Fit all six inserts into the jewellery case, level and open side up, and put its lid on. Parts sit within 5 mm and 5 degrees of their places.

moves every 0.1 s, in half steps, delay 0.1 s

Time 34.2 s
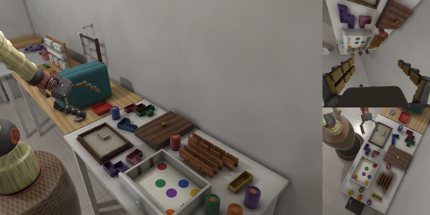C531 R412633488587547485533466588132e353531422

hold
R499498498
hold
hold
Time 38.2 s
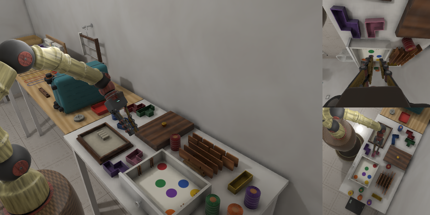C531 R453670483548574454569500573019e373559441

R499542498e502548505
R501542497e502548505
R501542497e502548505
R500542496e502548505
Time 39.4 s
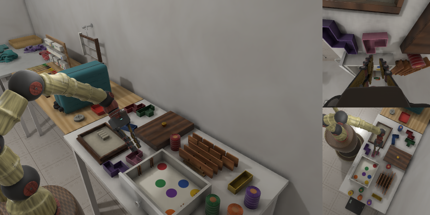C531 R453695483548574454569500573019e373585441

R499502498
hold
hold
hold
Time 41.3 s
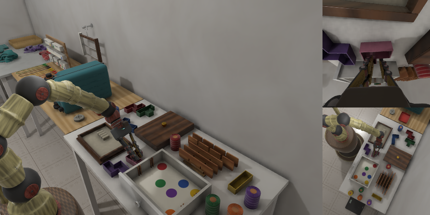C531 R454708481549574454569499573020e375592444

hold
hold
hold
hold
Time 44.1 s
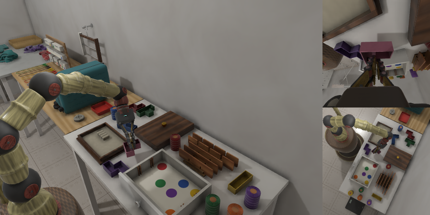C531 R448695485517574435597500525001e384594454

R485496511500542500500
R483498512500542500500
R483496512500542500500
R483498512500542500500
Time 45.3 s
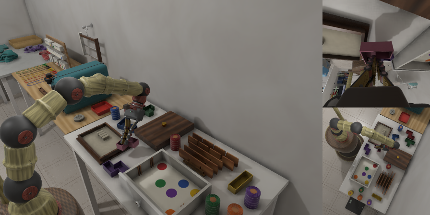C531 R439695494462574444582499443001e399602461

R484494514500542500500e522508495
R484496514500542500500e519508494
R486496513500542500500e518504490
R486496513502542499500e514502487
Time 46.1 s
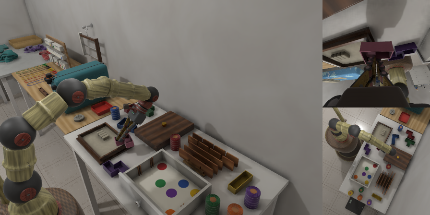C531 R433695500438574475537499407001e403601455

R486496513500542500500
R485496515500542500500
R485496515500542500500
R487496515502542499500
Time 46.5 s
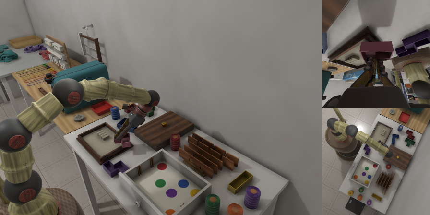C531 R430695504433574496505499400001e402598448

R486496513502544499500
R486496513502544499500
R486496513500542500500
R487496515500542500500
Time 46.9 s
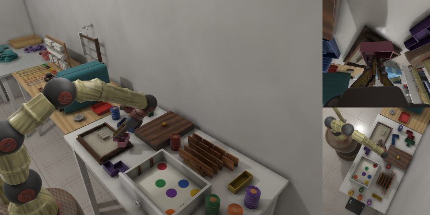C531 R427695507435574517475500403001e397594441

R487496515500542500500
R487496515500542500500
R489496514500542500500
R489498514500542500500
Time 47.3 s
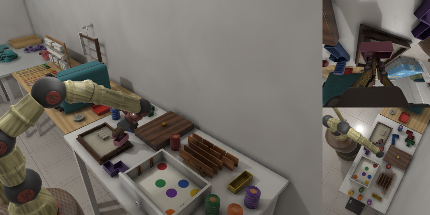C531 R425694510441574533451500413001e392591437

R488500512502540499500
R490500511502534499500
R491502508499530498500
R492506506500522500500
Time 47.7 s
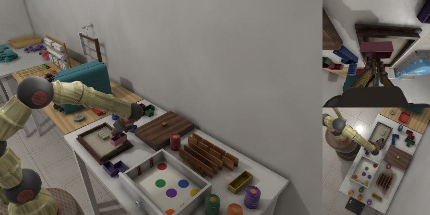C531 R423695513452574547430500429001e384587431

R495508504500516500500
R498506501
hold
hold
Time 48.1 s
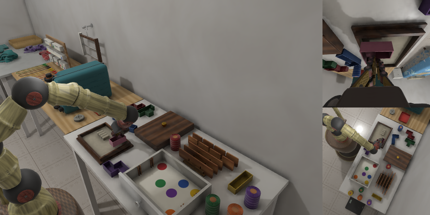C531 R422697514457574551423500436001e381587429

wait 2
R500498500502500499500
R502502499
R502504499502500499500
R502504499502500499500
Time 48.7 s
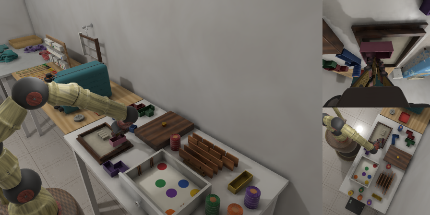C531 R422698514457574552423501436001e381587429

R500506500
R499510498
R501514497
R503518497
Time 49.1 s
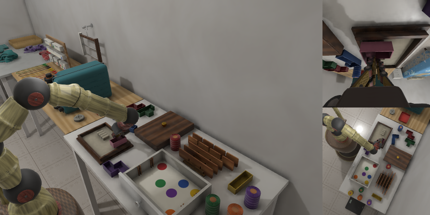C531 R422700514457574552423501436001e382588430

R504518498
R504518498
R504514498
R501508497
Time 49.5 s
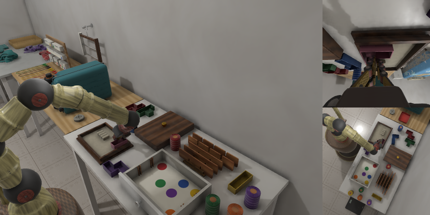C531 R423704514457574552423501436001e384589431

hold
hold
R499498498500500500510
R499498498500500500508
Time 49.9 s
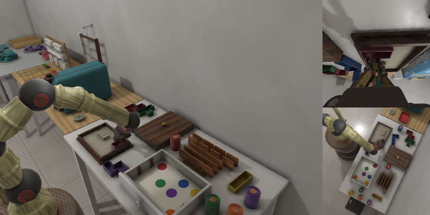C531 R423705514457574552423501436001e385590431

hold
hold
hold
hold
R499492498
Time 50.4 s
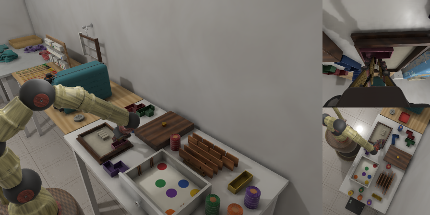C531 R423705514457574552423501436014e385590431

R499474498
R500448496499500498506
R502420490498498496500
R504408483496500495500
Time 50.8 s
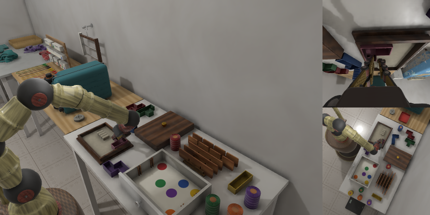C531 R424701514458574552423501436014e383588430

R512430462486500489500
R519462439476500480500
R522486425470500476500
R523494422469500474500
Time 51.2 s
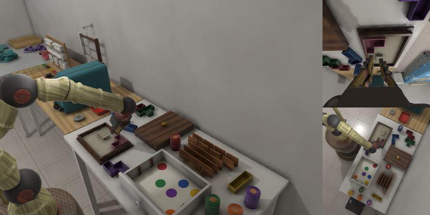C531 R426687505466583543423502436020e372580422

R523500422469500474500
R525500423469500474500
R523502422467500475500
R525506422469500474500
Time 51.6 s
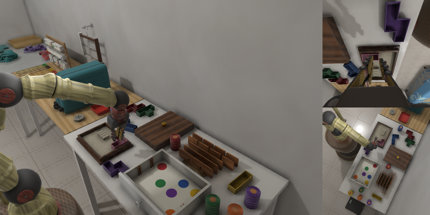C531 R430687492480594528423502436020e367577419

R524520424469498474500
R523536427470500476500
R515554445477500482500
R510562463486500489500
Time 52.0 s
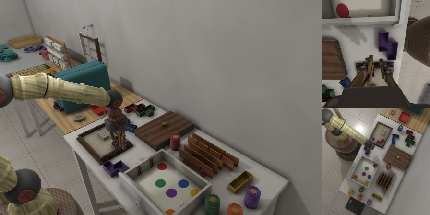C531 R435691477496600508424502435020e362576416

R505558481491500495500
R502544490
R500522496
R497508497
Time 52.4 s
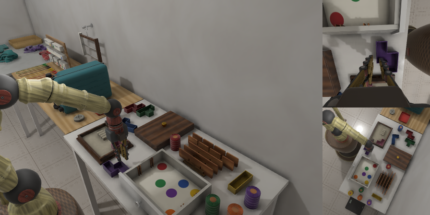C531 R436702473501600500424501435020e365578418

hold
hold
hold
R501508497
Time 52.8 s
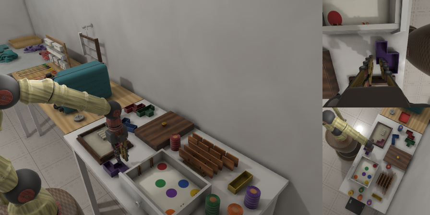C531 R436703473501600500424501436020e365579419

R499518498
R498526496
R499522498
R499516498
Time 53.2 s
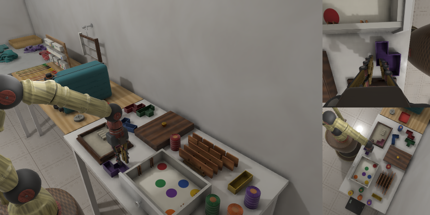C531 R436708473501600500424501435020e367579420

R499508498
R499502498
hold
R499498498500500500480
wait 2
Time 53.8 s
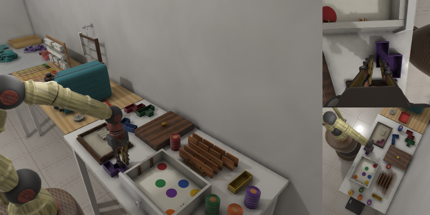C531 R436710473501600500424501436020e368580421

hold
hold
hold
hold
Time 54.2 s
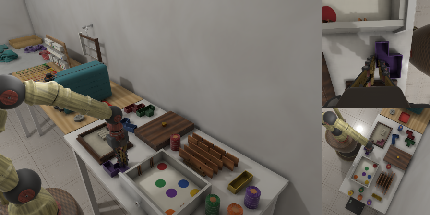C531 R436710473501600500424501435006e368580421

hold
hold
hold
hold
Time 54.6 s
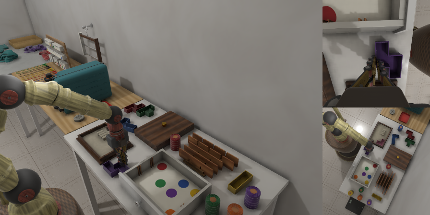C531 R436710473501600500424501435002e368580421

hold
R499472498
R496448502502496499500
R490428511502484499500
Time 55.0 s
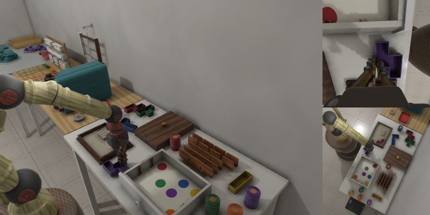C531 R436705473501600501424501435002e365579419

R479430522500472500500
R474444531498462501500
R472466532498460501500
R472486532501460502500
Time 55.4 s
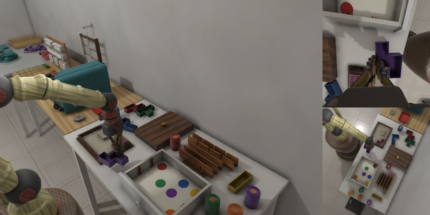C531 R432695478502600500439501421002e362577416

R472494532501460502500
R470496531501458502500
R470496531500458500500
R470496531503458501500
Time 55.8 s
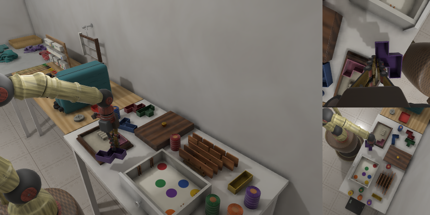C531 R426694484501600500463501407002e361576417

R472496530503460501500
R472496530501460502500
R472496532500460500500
R471498533500460500500
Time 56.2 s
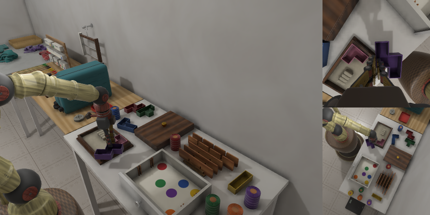C531 R420694491501600501491501400002e361576419

R471498533501460502500
R472496530501458502500
R472496530503458501500
R472496530502460499500
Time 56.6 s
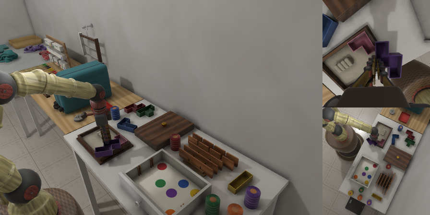C531 R414694499501600501524501403002e361576421

R472496530500460500500
R472498530501460502500
R472500530501462502500
R477500527501466502500
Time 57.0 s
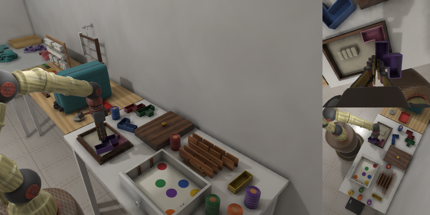C531 R409694505500600501547501412002e362576424

R481502521500470500500
R487506515502478499500
R491508508502486499500
R495504502
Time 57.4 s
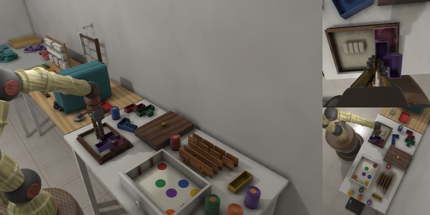C531 R405696509500600501562501422002e362577426

R497500499501498502500
hold
hold
R501500497499500498500
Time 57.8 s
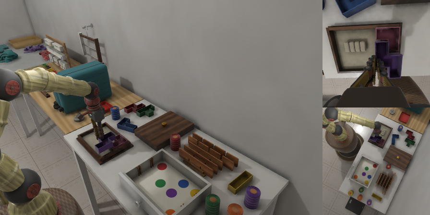C531 R405696510499600502564502423002e362577427

R504502498
R502504499
R502502499
R501506497
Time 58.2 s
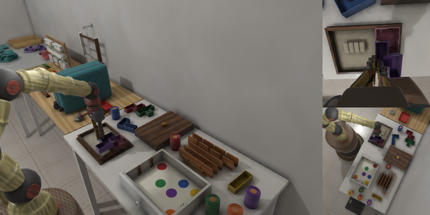C531 R405697510500600501564501423002e363577428

R501510497
R499516498
R499520498
R500522496
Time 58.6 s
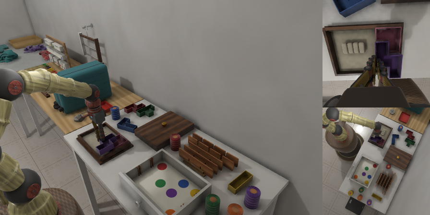C531 R405700510500600501564501423002e363578429

R504522494
R504518494
R502516495
R501510497499500498500
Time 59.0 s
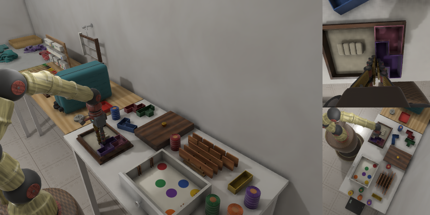C531 R406705510500600501564501423002e364579431

R501506497
hold
hold
R499498498
hold
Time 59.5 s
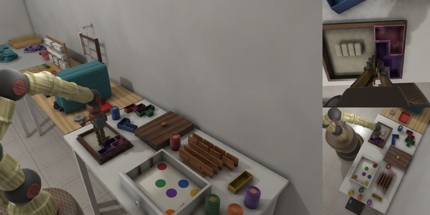C531 R406707510501600501564500423002e365580432

hold
R499498498501500502510
R499498498501500502508
hold
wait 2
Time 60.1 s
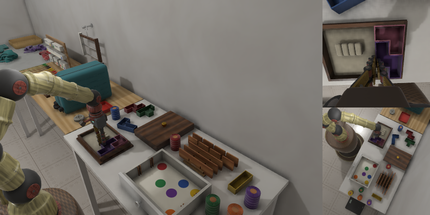C531 R406707510500600501564500423005e365580432

hold
R501482497
R501460497
R503432503501498497506
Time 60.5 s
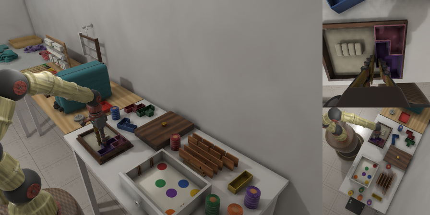C531 R406706510500600501564500423014e365580432

R506414513503492497500
R514422531505482496500
R523452553508472492500
R531484565509466492500
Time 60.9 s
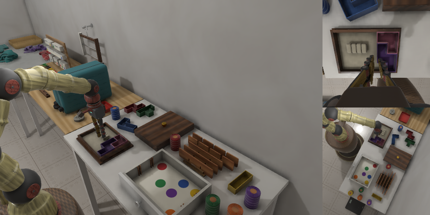C531 R407692513502600503568501427014e362576427

R532494573513462490500
R530496570513462490500
R529496570516462491500
R530498570516462493500
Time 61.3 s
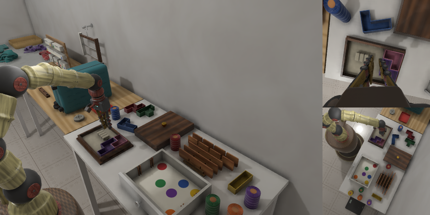C531 R413690527507599511584500446019e365578434

R531498571516462493500
R531498571516462493500
R529496570517462495500
R530498570518462496500
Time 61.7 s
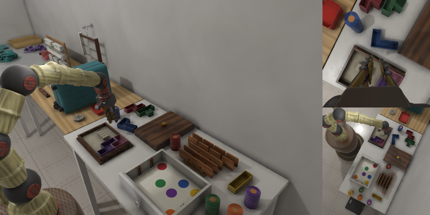C531 R419690542507597522595500470020e369580441

R530496570517464499500
R529498572517464499500
R529496572517462499500
R529496570520462500500
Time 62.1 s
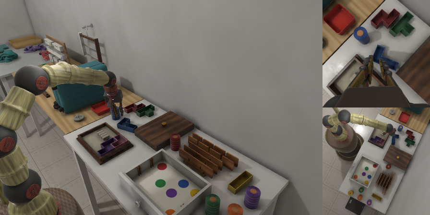C531 R425690556501594533600501495020e376585449

R530494570520462500500
R530496568519464503500
R529496570517462504500
R529498570518462505500
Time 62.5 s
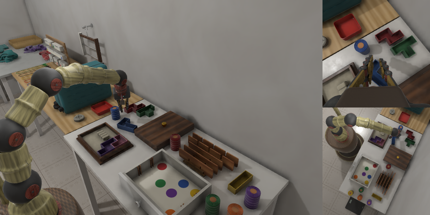C531 R431689571490590543598500521020e384591458

R529498570518462505500
R528500569516464506500
R528504569517464508500
R525518561515468509500
